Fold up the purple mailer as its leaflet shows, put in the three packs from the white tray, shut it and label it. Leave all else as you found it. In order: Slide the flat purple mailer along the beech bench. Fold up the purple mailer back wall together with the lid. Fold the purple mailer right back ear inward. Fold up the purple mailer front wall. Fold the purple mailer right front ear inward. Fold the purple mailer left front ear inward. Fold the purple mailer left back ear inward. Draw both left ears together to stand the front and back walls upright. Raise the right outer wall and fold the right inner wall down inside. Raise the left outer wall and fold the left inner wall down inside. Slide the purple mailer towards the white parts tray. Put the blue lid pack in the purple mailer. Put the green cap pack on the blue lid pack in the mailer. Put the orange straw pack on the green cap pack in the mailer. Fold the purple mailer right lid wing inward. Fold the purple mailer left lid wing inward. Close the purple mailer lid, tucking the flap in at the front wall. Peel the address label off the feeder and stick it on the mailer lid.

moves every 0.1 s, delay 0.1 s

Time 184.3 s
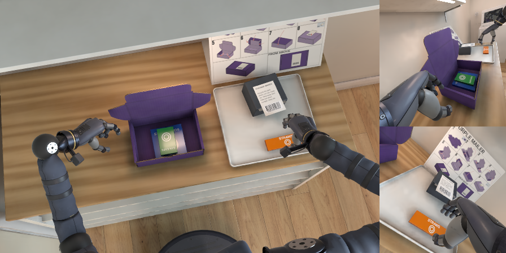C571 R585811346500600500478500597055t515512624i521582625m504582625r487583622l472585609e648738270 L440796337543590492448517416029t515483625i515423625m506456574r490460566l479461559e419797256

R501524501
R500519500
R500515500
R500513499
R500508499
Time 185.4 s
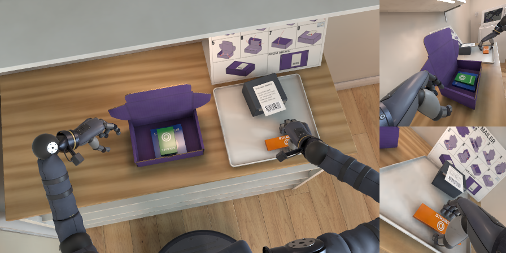C571 R586824347500600500478500597051t515514624i521580625m504580625r487581622l472582609e647746272 L440796337543590492448517416029t515483625i515423625m506456574r490460566l479461559e419797256

Rt500511500i500488500m500488500r500488500l500488500
Rt499500500i500501500m501500500r500494500l500496500
Rt500505499i500499499m500500499r500499500
R500500499t501512498i500497499m500500499r500498499
Rt501514497i500493499m500497499r501496499
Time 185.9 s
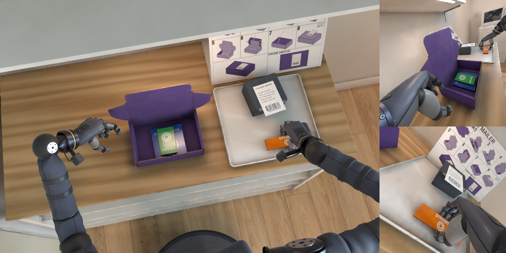C571 R586824347500600500478500597037t515520625i521572625m504572625r487571622l472570609e647746272 L440796337543590492448517416029t515483625i515423625m506456574r490460566l479461559e419797256

Ri500493499r501496499
R500500499t500514497i500490498m500494499l500498500
hold
R500500499
Rt499514497
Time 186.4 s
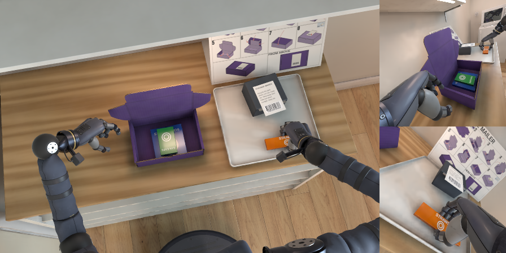C571 R586824346500600500478500597035t516521624i521571625m504571625r488570622l472568609e647745272 L440796337543590492448517416029t515483625i515423625m506456574r490460566l479461559e419797256

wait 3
R501499499
R500496499
R500491500
R500483500
R500476500
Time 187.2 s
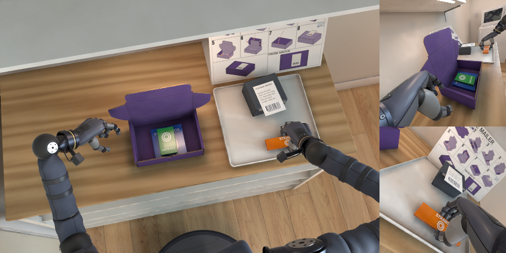C571 R586822346500600500478500597035t516521624i521571625m504571625r488570622l472568609e647744271 L440796337543590492448517416029t515483625i515423625m506456574r490460566l479461559e419797256

R500468500
R500462500
R500462500
R499468500
R500481500
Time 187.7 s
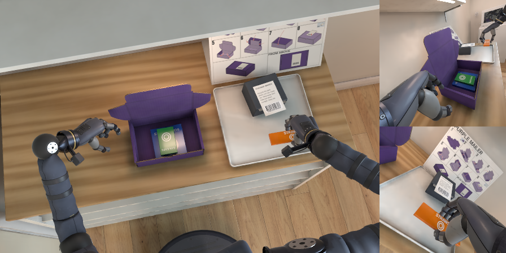C571 R586805346500600500478500597035t516521624i521571625m504571625r488570622l472568609e648735269 L440796337543590492448517416029t515483625i515423625m506456574r490460566l479461559e419797256

R500493500
hold
hold
R479500500
R457501499
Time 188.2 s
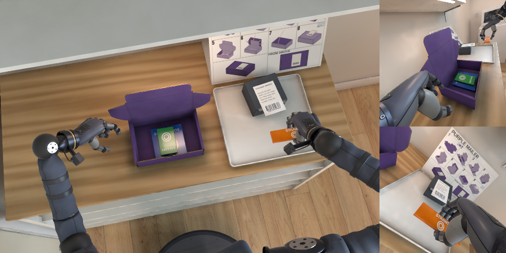C571 R586800346500600500478500597035t516521624i521571625m504571625r488570622l472568609e648732268 L440796337543590492448517416029t515483625i515423625m506456574r490460566l479461559e419797256

R446501499e482564533
R447501499500501500500t498514497i500492498e474559536
R447500498
R447500498
R447500498
